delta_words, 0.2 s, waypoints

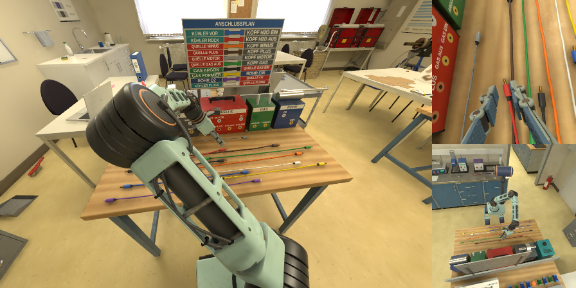R 20 469 560, 50 84 20, 37 0 -93, 25. Base. Head -9 41. Camera 547, 0 66 75, 100 0 0

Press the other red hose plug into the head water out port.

R right 1 down 10 away 2 tipnear 2 cw 1 tipright 1 B500500500 E501500
